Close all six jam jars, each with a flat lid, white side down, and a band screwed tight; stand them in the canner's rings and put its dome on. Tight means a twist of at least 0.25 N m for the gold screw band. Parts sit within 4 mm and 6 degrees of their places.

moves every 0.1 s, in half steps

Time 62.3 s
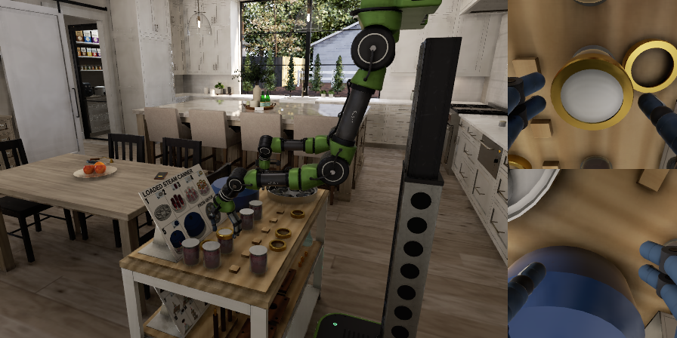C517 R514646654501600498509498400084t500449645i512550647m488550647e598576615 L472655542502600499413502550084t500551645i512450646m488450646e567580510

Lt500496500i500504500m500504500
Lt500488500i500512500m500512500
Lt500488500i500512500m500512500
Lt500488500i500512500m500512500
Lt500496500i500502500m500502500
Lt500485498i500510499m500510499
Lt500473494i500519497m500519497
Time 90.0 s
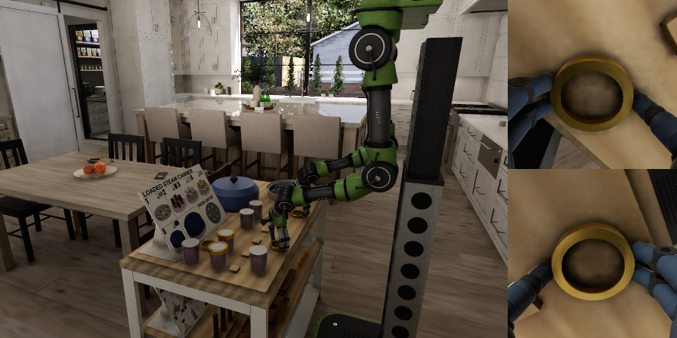C517 R555673624501600498569498427066t500458645i512542647m488541647e644581605 L525673548501600498460502592067t500543645i512459646m488459647e601581497

Rt500512499i500492499m500492499 Lt500483498i500511499m500510499
R502500499t500524495i500483497m500484497 Lt500472494i500520497m500518497
Rt500531492i500476496m500476496 Lt500469492i500523496m500522496
R502496499 L500496500t500468491i500526495m500525495
R500480500t500530492i500473495m500474495 L500480500t500470492
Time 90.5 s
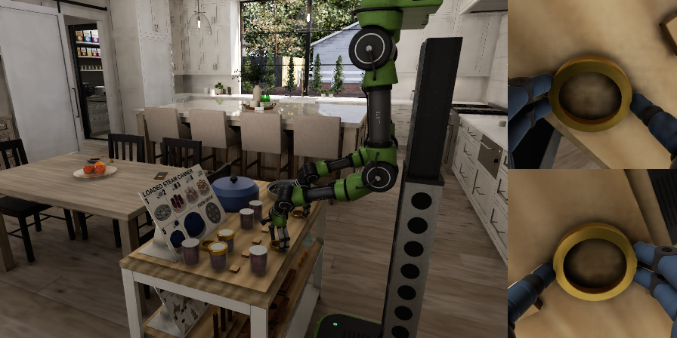C517 R555673624501600499569498427064t500461645i512543646m488541646e645581605 L525673548501600498460502592065t500540645i512459646m488458646e601581497

R500460500500498500500 L499458498500498500500
R495436498500494500500 L499434492500492500500
R488418496500488500500 L496420484500484500500
R472412494500482500500 L491416473500476500500
R458414491500478500500 L482418462500470500500
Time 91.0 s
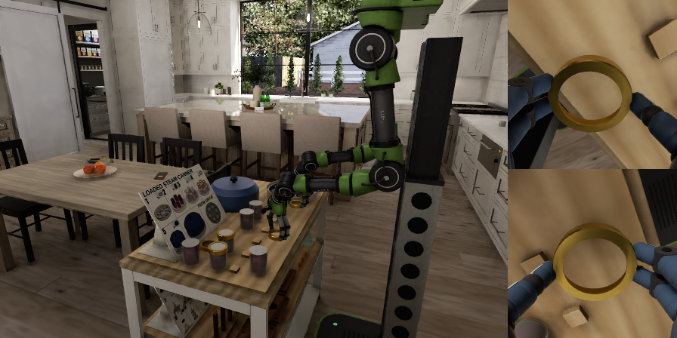C517 R552658624501600499574498433064t500461645i512542646m488541646e648581605 L523658545501600498451502587065t500540645i512459646m488459646e606580495

R440424490500476500500 L477428449500464500500
R428434488500476500500 L470438441500460500500
R415448487500474500500 L469452435500458500500
R410460485500474500500 L467462434498458501500
R405472484498474501500 L468472431498458501500
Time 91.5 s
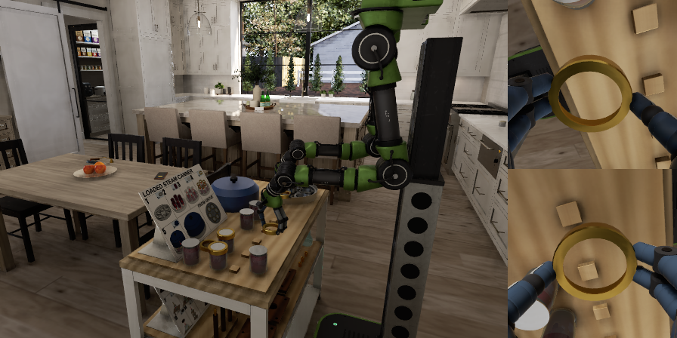C517 R534645621502600499586498448064t500461645i512542646m488541646e636582606 L516646532502600499427502568065t500540645i512459646m488459646e611579497

R405478482498476501500 L468478431498458501500
R403484483498476501500 L466484427498456501500
R403490483500476500500 L466488427498456501500
R405494482500478500500 L466492427498458501500
R410496485501480502500 L467494429498460501500
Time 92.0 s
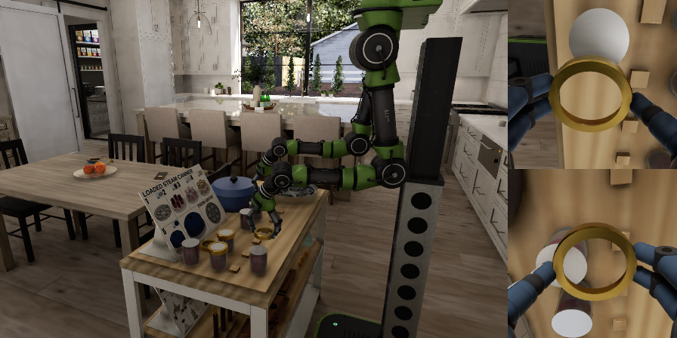C517 R514643618503600499593497463064t500461645i512542646m488541646e615581607 L509643518502600500410502543065t500540645i512459646m488459646e610580502

R426498487501484502500 L474498440500466500500
R444498490499488503500 L479498454500474500500
R469498493498492501500 L489498472
L497498488498494501500
hold
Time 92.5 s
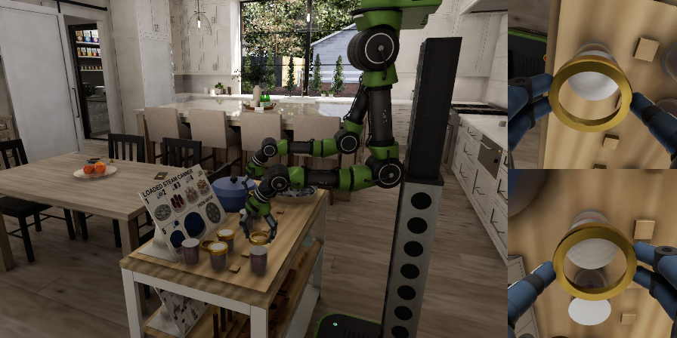C517 R502643616502600499596497472064t500461645i512542646m488541646e604579607 L504643508502600500404502526065t500540645i512459646m488459646e607580504

R503498501501500502500
hold
R502498499
R502500499 L500502500
R500516500 L498516501
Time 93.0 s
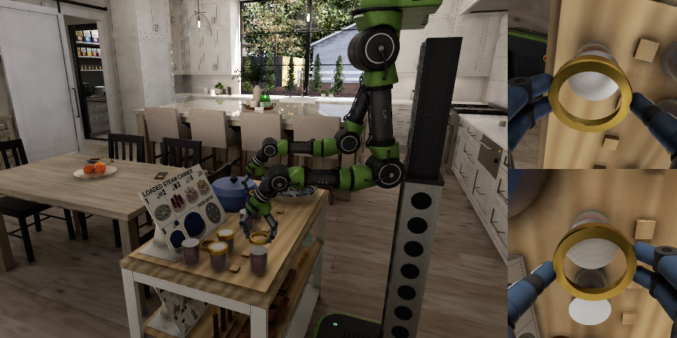C517 R502643616502600499596498472064t500461645i512542646m488541646e604579607 L504643508502600500404502526065t500540645i512459646m488459646e607580504

R497536499 L496536501
R497554499 L498552501
R499560498 L498558501
R502550499 L500550500
R503534501 L502534499
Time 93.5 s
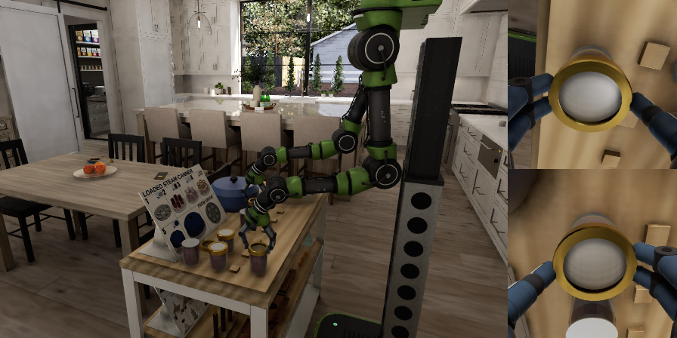C517 R502654616502600499596498472064t500461645i512542646m488541646e602578607 L504654509502600500404502526065t500540645i512459646m488459646e604581504

R503516501 L502518499
R503506501
hold
hold
R503506503500528500500 L503506501500528500500
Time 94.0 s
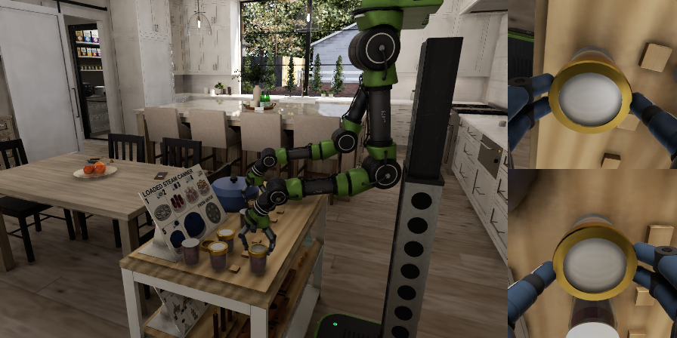C517 R502655616502600499596498471064t500461645i512543646m488541646e601578607 L503655508502600500404502527064t500540645i512459646m488458646e604581504

R505506502500560500500 L505506502500560500500
R507508501500592500500 L505508502500592500500
R508510503500614500500 L506508504500612500500
R508508503502626499500 L506508504500624500500
R508508503502630499500 L506508504502630499500
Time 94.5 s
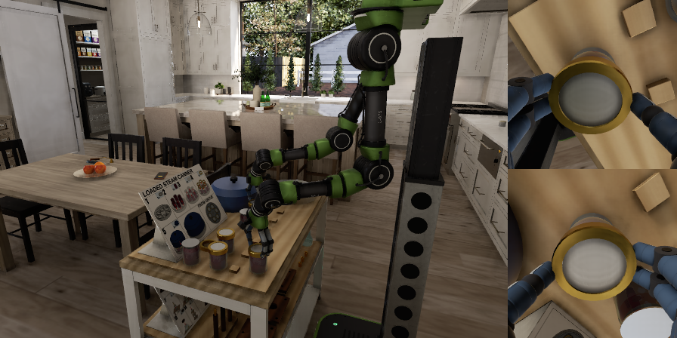C517 R502655616500600497550497413064t500461645i512542646m488541646e595576605 L504655509501600497448503585064t500540644i512459646m488459646e598582505

R508508503502630499500 L508508503502632499500
R507508501501630497500 L508508503501632497500
R509508501501630497500 L508508503501630497500
R509508501501628497500 L509508501501628497500
R509508501501614497500 L509508501501614497500
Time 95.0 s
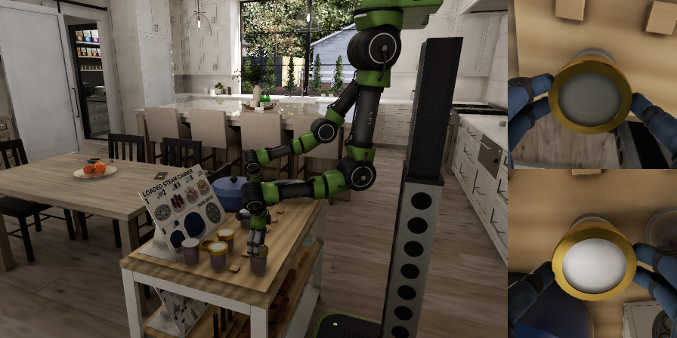C517 R502656616498600498456497410063t500461645i512542646m488541646e577566604 L504656509498600498542503591064t500540644i512459646m488458646e583582504

R509506501500596496500 L509506501501596497500
R509506501499562498500 L507506501500562496500
hold
R508506499499510498500
hold
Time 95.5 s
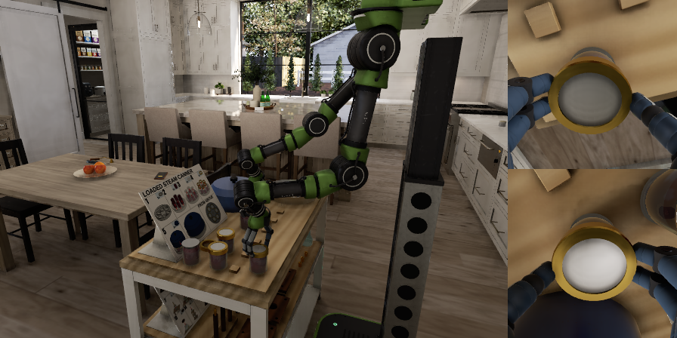C517 R503656616498600499428497431063t500461645i512542646m488541646e568559606 L504656509498600498571502571064t500540644i512459646m488458646e577582504

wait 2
R506504500t500523496i500480498m500481498 Lt500478496i500520497m500520497
R504502500t500508499i500493500m500493500 L504504500t500492500i500507500m500507500
R503500501t500499500i500501500m500501500 L503502501t500501500i500499500m500499500
R502500499500496500500t500498500i500502500m500502500 L502500499500496500500t500502500i500498500m500498500
R501496497500472500500t500497500i500503500m500503500 L501498497500472500500t500503500i500497500m500497500
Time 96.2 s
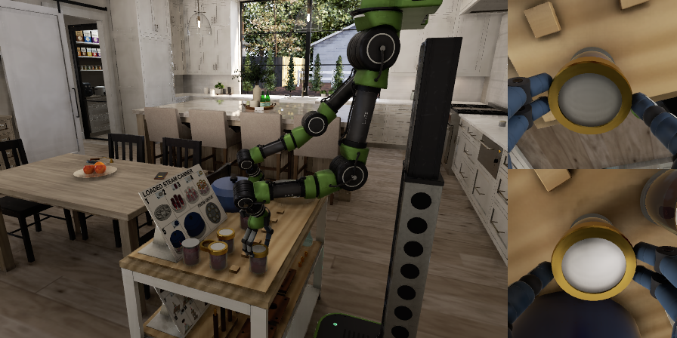C517 R502656616498600498429498430068t500458645i512544646m488543646e567559606 L504656509499600498569502572069t500542644i512457646m488456646e577582503

R500494496500442500500t500497500i500504500m500504500 L503494497500442500500t500504500i500496500m500496500
R503494497500410500500t500490500i500508500m500507500 L503492497500410500500t500510500i500493500m500493500
R504496499500388500500t500490500i500505500 L504494499501388502500t500510500m500495500
R504498500501376502500t500491500 L504498500501376502500t500506501
R503498501501374502500t500498500 L503498501501372502500t500501501
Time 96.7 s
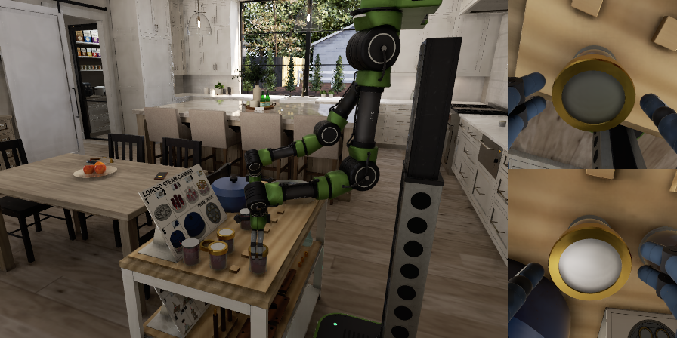C517 R502655615500600497496497400086t500446645i512550646m488549646e581569604 L504655508500600497501503600086t500553645i512450646m488450646e587582504

R503498501501372502500t500502500 L501498502501372502500
R501500502501372502500t500503500 L501498502501372502500
R503500501501372502500t500502500 L501498502499372503500
R503500501499374503500t500501500 L500498500499374503500
R503498501499388503500t500500501 L500498500499388503500
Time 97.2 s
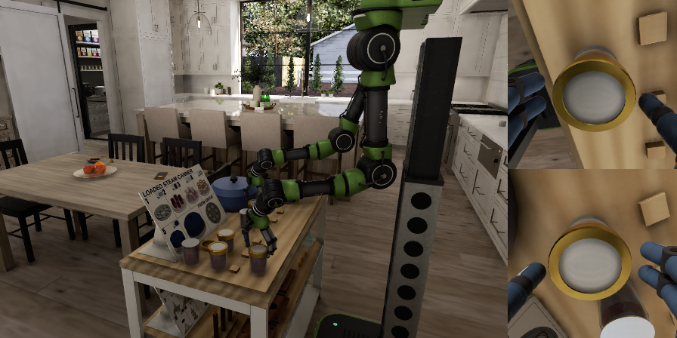C517 R502655616503600499581497441084t500449645i512550646m488549646e598577606 L504655508503600499418503557084t500551646i512450646m488450646e601582505

R501498502500406504500 L500498500500408504500
R498498501500440504500 L501498502500442504500
L499498503499472503500
hold
L502500499
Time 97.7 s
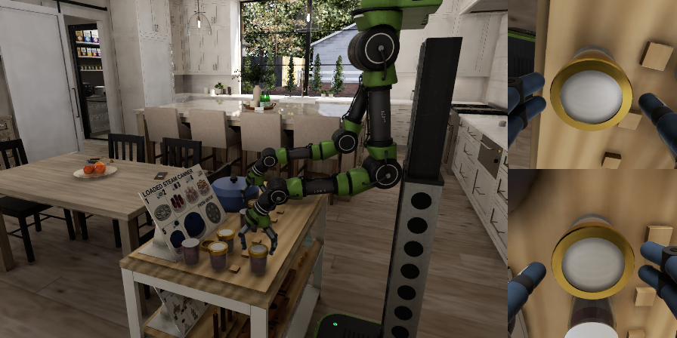C517 R502655616502600500596498472084t500448646i512550646m488549646e602578607 L504655509502600500403502526084t500551646i512450646m488450646e605581504

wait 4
R504500500 L504500500
hold
hold
hold
Rt500504500i500495500m500495500 Lt500496500i500505500m500505500
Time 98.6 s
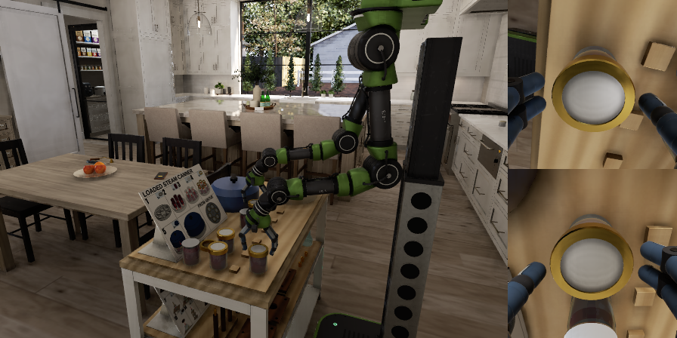C517 R502655616501600499596498472084t500449646i512550646m488549646e602578607 L504655509502600499404502526084t500551646i512450646m488450646e605581504

Rt500512500i500487500m500487500 Lt500488500i500513500m500513500
Lt500488500
Rt500512500i500488500m500488500 Lt500488500i500512500m500513500
Rt500501500i500499500m500499500 Lt500496499i500502500m500503500
R502498499t500511498i500492499m500492499 Lt500484498i500510499m500511499
Rt500523496i500483498m500483498 Lt500473494i500519497m500519497
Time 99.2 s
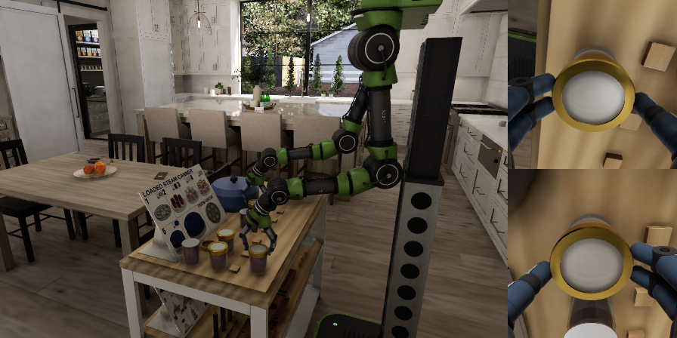C517 R502655616502600499596498472067t500457646i512541646m488540646e602578607 L504655509502600499404502526067t500543645i512460647m488460646e605581504

Rt500532492i500476496m500476496 Lt500469493i500522496m500522496
R502498499500504500500 L502498499500504500500t500468492i500525495m500525495
R504500499500528500500t500531492i500474495m500475495 L504500499500528500500i500526495m500526495
R504502500500558500500 L504502499500558500500
R504504500500590500500 L504504499500590500500
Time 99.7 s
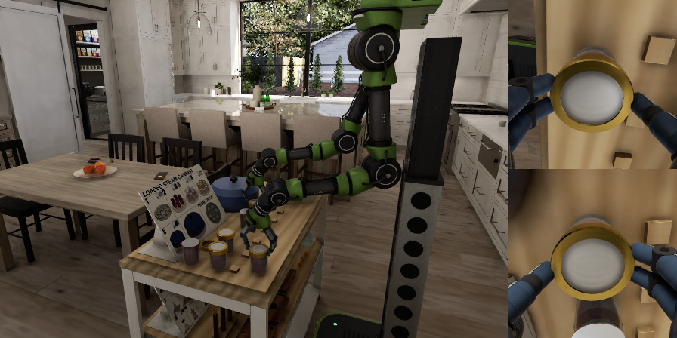C517 R502655616502600499593498463064t500459645i512540646m488540646e601578607 L505655509502600499406503535064t500541645i512460646m488460646e604581505

R502506499500612500500 L500506500500612500500
R502506499502624499500 L498506501503624501500
R502504499502630499500 L498506501503630501500
R502504499502630499500 L498506501502630499500
R502504499502630499500 L500504500502630499500
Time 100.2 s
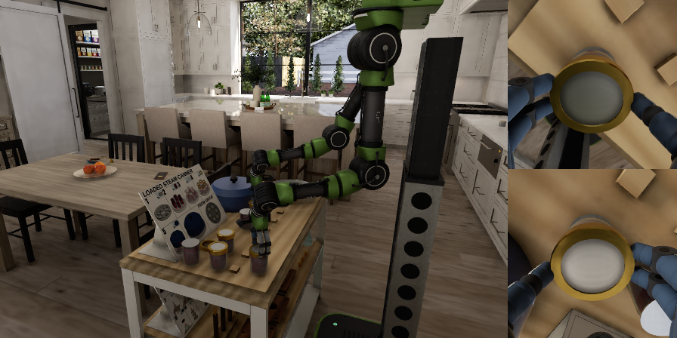C517 R503656616500600497532497405064t500459645i512540646m488540646e588573604 L505656509500600497466503594064t500541645i512460646m488460646e593582505

R502504499501630497500 L500504500502630499500
R502504499501626497500 L500504500502628499500
R502504499501614497500 L500504500501614497500
R503504501501594497500 L501504502501594497500
R503504501499560498500 L501504502501560497500
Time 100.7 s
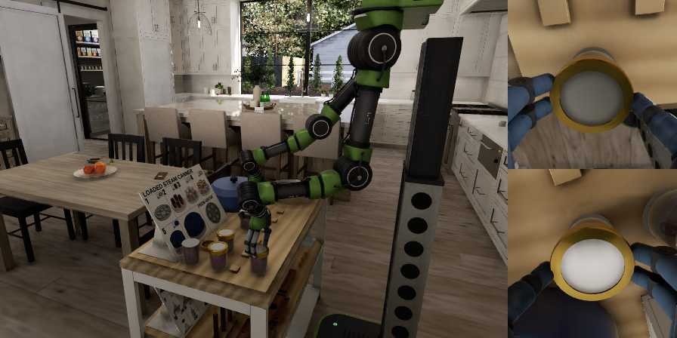C517 R502656615498600499437498422064t500459645i512540646m488539646e569560605 L505656509498600498561503579064t500541645i512460646m488460646e579582503

R503502503499530498500
L501504502499510498500
hold
hold
Rt500523496i500480497m500481497 L503502501t500477496i500520497m500520497
R504500499t500508500i500493500m500493500 Lt500492500i500507500m500507500
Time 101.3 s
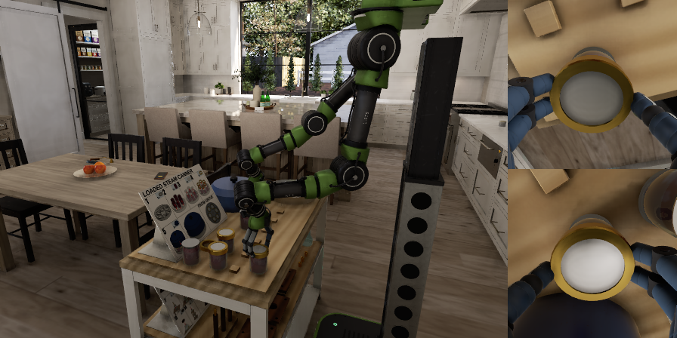C517 R502656616498600499428498431064t500459645i512540646m488539646e566558605 L505656509498600498571502570064t500541645i512460646m488460646e578582503

Rt500499500i500501500m500501500 L503500501t500501500i500499500m500499500
R504498499500494500500t500498500i500502500m500502500 L502500499500494500500t500502500i500498500m500498500
R504498499500472500500t500497500i500503500m500503500 L502498499500470500500t500503500i500497500m500497500
R504496499500442500500t500497500i500504500m500504500 L504496499500442500500t500503500i500496500m500496500
R504496499500410500500t500492500i500508500m500510500 L504496500500410500500t500508500i500492500m500492500
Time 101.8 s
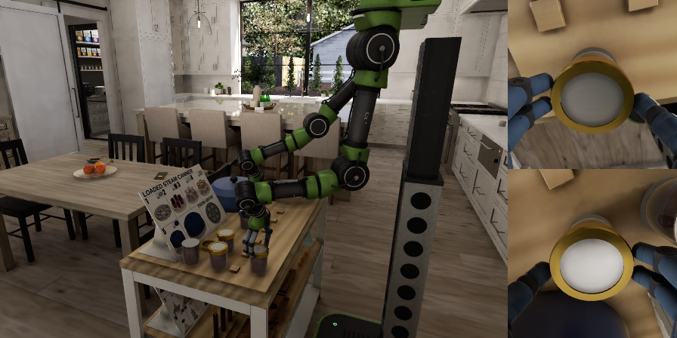C517 R502656615499600498439498421071t500454645i512543646m488543646e570561605 L504656509499600498559502581072t500545645i512457647m488456646e580582503

R504496499500388500500t500492500m500508500 L504496500500388500500t500509500
R504498500500376500500t500495500m500505500 L504498500500376500500t500505500
R504498500500372500500t500499500i500502500 L503498501501372502500m500498500
R503500503500372500500 L503498501501372502500
R501500502501372502500 L501498502501372502500
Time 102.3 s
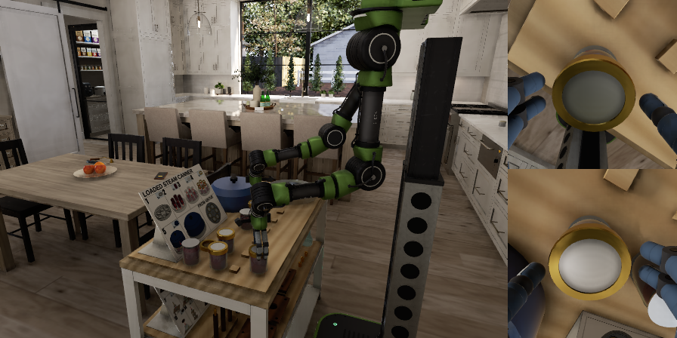C517 R502655615502600498526497403084t500448645i512550646m488550646e588573604 L505656508502600498472503596085t500552645i512450647m488450646e593582505

R501500502499372503500 L500498500499372503500
R501500502499374503500 L500498500499374503500
R501498502499386503500 L502498499499388503500
R500498500500406504500 L500498500500408504500
R498498501500440504500 L500498500500442504500
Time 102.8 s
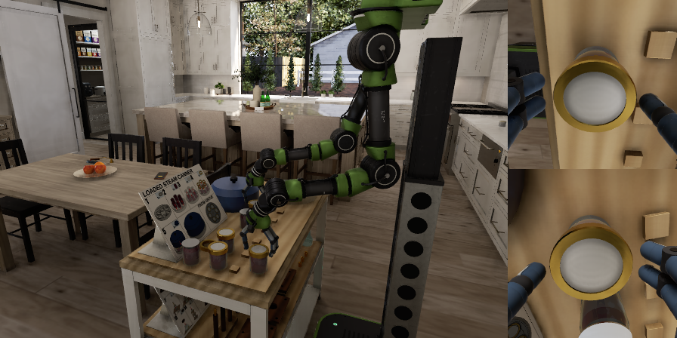C517 R502655615503600499589497455084t500448645i512550646m488550646e601578607 L505655508503600499410503544085t500552645i512450647m488450646e604581505

R500500500499472503500 L501500502499472503500
hold
hold
hold
Rt500505500i500495500m500496500 L502498499t500495500i500504500m500505500
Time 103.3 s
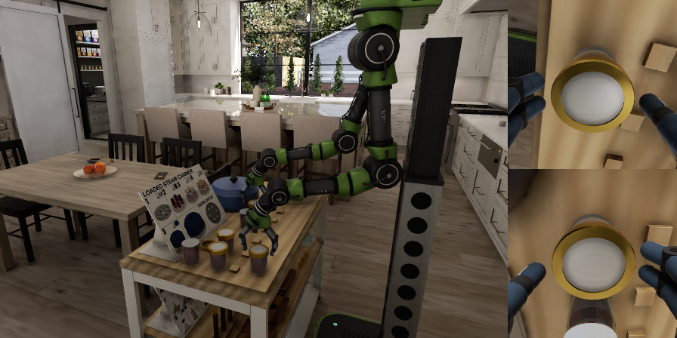C517 R502655615502600500596498472084t500448645i512550646m488550646e602578607 L505656509502600499404502526085t500552645i512450647m488450646e605581504

Rt500513500i500488500m500488500 Lt500487500i500512500m500513500
Rt500513500i500488500m500488500 Lt500487500i500512500
Rt500513500i500488500m500488500 Lt500487500i500512500m500512500
Rt500505500i500496500m500497500 Lt500495500i500502500m500503500
Rt500516498i500488499m500488499 Lt500483498i500511499m500511499
Rt500527494i500479497m500479497 Lt500472494i500519497m500520497
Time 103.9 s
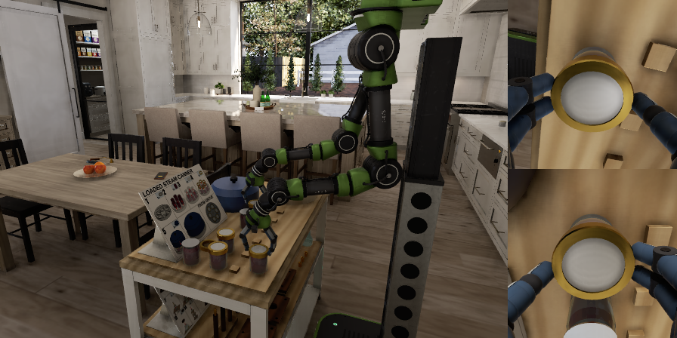C517 R502655615502600500596498472066t500458645i512542647m488542647e602578607 L504655509502600499404502526066t500542645i512459647m488459647e605581504

Rt500530493i500476496m500477496 Lt500469492i500523496m500523496
R503498501500504500500t500531492i500474495m500475495 L504500500500504500500t500468492i500525495m500525495
R504500500500528500500m500474495 L504502500500530500500t500469492i500526495m500526495
R504502500500556500500 L504502500500562500500
R506504500500584500500 L504504499500594500500
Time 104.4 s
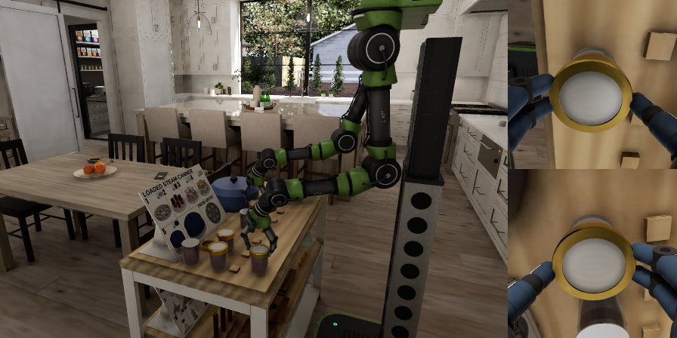C517 R502656615502600499588497452064t500460645i512541646m488541647e601578607 L505656509502600498412503547065t500540645i512459647m488459646e604581505

R504506500500604500500 L500506500500616500500
R503506501502616499500 L498506501503630501500
R503506501502620499500 L498506501502634499500
R503506501502610499500 L498506501502624499500
R503506501502594499500 L498506501502604499500
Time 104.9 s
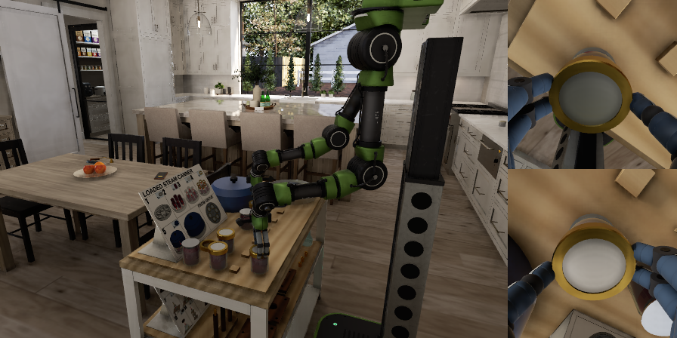C517 R503656616500600497523497403064t500460645i512541646m488541646e590574604 L505656509500600497487503599064t500540645i512459646m488459646e592582505

R502504499501562497500 L498504501502568499500
R502504499501532497500 L498504501502534499500
hold
L500504500
hold
Rt500525495i500479497m500479497 Lt500476495i500521497m500521497
Rt500510499i500492500m500492500 Lt500491499i500508499m500508499
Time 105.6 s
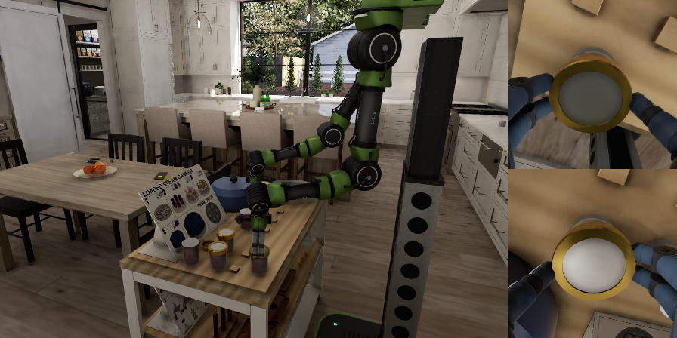C517 R503656616500600498502498400065t500459645i512541646m488542646e584571604 L505656509500600497509503600065t500541645i512458646m488459646e587582504

R504502499t500499500i500501500m500501500 L502502499t500501500i500499500m500499500
R504500499t500498500i500502500m500502500 L502500499t500502500i500498500m500498500
R504500499500496500500t500497500i500503500m500503500 L502498499502498499500t500503500i500497500m500497500
R504498499500474500500t500497500i500504500m500504500 L504496499500474500500t500503500i500496500m500496500
R504496499500446500500t500491500i500508500m500508500 L506496498500442500500t500509500i500492500m500492500
R506496498500416500500i500506500m500505500 L507496497500406500500t500510501i500495500m500494500
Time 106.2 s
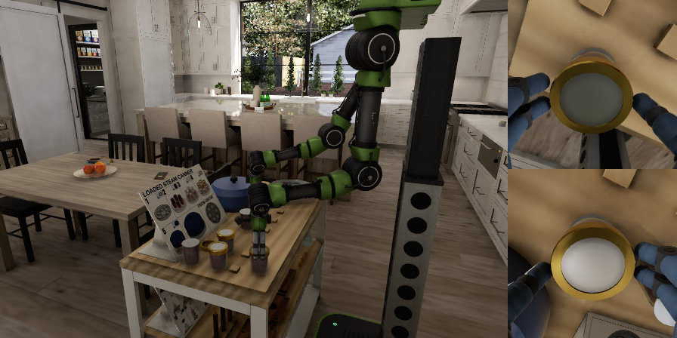C517 R502656615501600498511498401073t500455645i512545647m488545647e587572604 L505656509500600498500502600073t500545645i512454646m488455646e590582505

R506498498498394501500t500494501 L506496500500382500500t500506501
R504498500498384501500t500498501i500501500m500501500 L504498500498370501500m500499500
R501498502499382503500 L501498502499368503500t500499500
R501498502499392503500t500501500 L499498503499380503500
R499500503500406504500 L498498501500396504500
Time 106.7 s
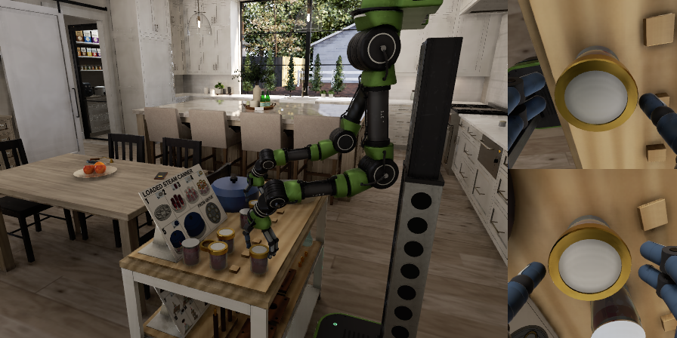C517 R503656615503600498584496446084t500448646i512550647m488550647e600578606 L506656508504600499416504554085t500552645i512450646m488450646e603581505

R498498501501436504500 L498498501500430504500
hold
L501498502501488502500
hold
hold
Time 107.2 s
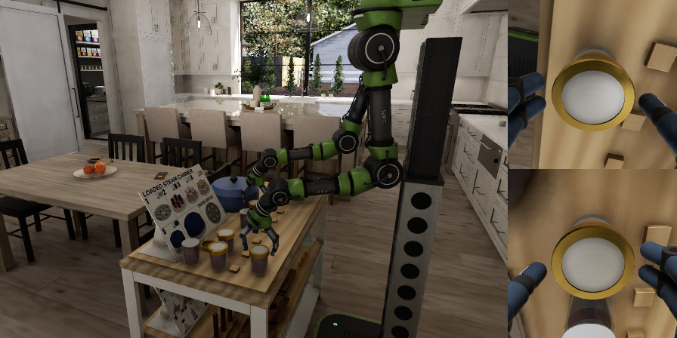C517 R503655615502600500596498472083t500449645i512550647m488550647e602578607 L505656508502600500403502526084t500551645i512450646m488450646e606581504

Rt500502500i500498500m500498500 L502500499t500497500i500503500m500503500
Rt500511500i500489500m500489500 Lt500489500i500511500m500511500
Rt500512500i500488500m500488500 Lt500488500i500512500m500512500
Rt500512500i500488500m500488500 Lt500488500i500512500m500512500
Rt500502500i500499500m500499500 Lt500499500i500501500m500501500
Rt500514498i500491499m500491499 Lt500489499i500506500m500507500
Rt500525494i500482497m500482497 Lt500477496i500515498m500516498
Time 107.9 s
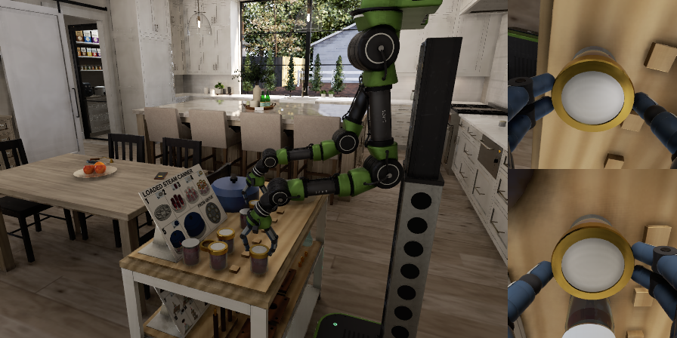C517 R503656615502600500596498472067t500457646i512542647m488541647e603578607 L505656508502600500403502526068t500544645i512459647m488459647e605581504

Rt500531492i500477496m500477496 Lt500469492i500522496m500522496
Rt500529493i500477496 L503498501500502500500t500471493m500522496
R504500500500516500500t500530492i500474495m500474495 L504500500498516501500t500469492i500525495m500526495
R504502500500534500500 L504502500498534501500
R504504500500548500500 L504504499500548500500
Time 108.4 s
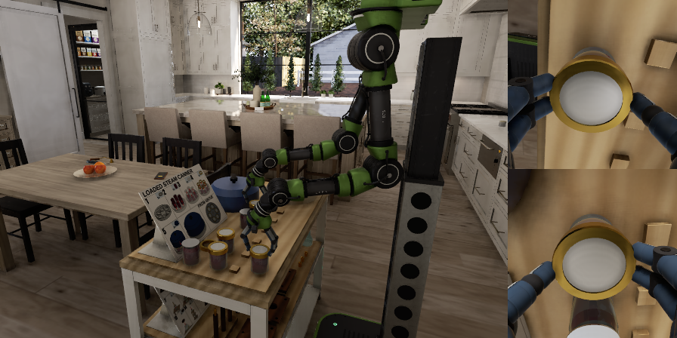C517 R503656615502600500594498467064t500460645i512542646m488541646e602578607 L505656509502600499405502531064t500541645i512460647m488459647e605581505

R504506499500554500500 L502506499500554500500
R502506499500542500500 L502506499501542502500
hold
hold
L502504499502502499500
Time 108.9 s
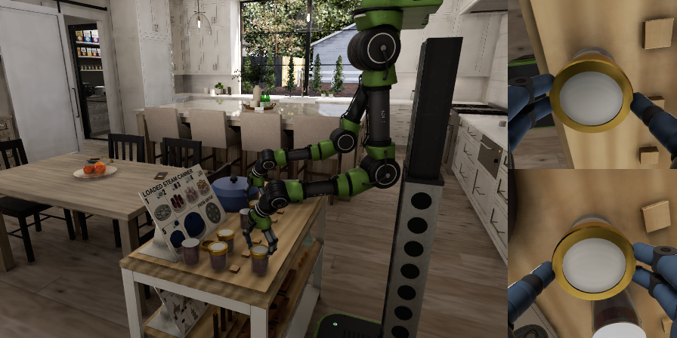C517 R503656615502600498581498441064t500460645i512541646m488541646e599577606 L505656509501600498418502557064t500541645i512460646m488459646e603581505

hold
hold
R504504499t500526495i500478497m500478497 Lt500474494i500521496m500522496
R504502499t500511498i500490499m500491499 L502502499t500489498i500509499m500509499
R504500499t500499500i500501500m500501500 L502500499t500501500i500499500m500499500
R502500499500498500500t500498500i500502500m500502500 L503498501500496500500t500502500i500498500m500498500
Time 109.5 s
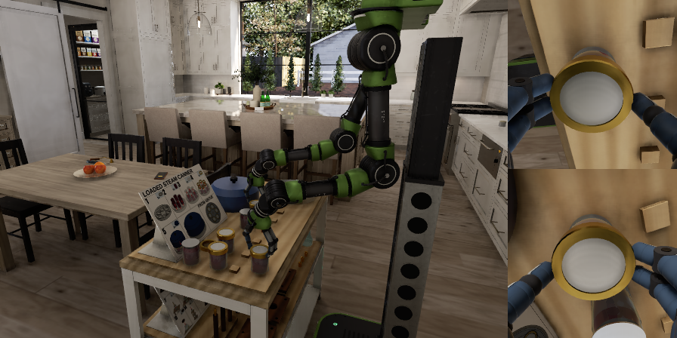C517 R503656615502600498581497441067t500458644i512543646m488542646e599578606 L505656509502600499418502557067t500542645i512459646m488458646e603581505

R504498499500480500500t500498500i500503500m500503500 L504498500500480500500t500503500i500497500m500497500
R504498500500462500500t500497500i500504500m500504500 L504498500501462502500t500503500i500496500m500496500
R506496500501448502500t500491500i500508500m500508500 L504496500501450502500t500509500i500492500m500492500
R504496500499448503500t500491500i500506500m500506500 L504496500501448502500i500493500m500494500
R503496501499464503500t500494501 L503498501499464503500t500505501
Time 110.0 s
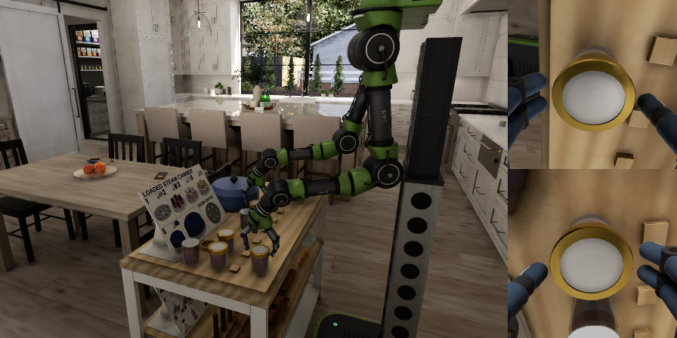C517 R503656615502600499594498467083t500449645i512550646m488549646e603579607 L506656508502600500405502531083t500551645i512451646m488450646e606581505

Ri500501500 L501498502498482501500
R500500500500494500500t500500501
Rt500501500 L500498500500498500500
L502500499
hold
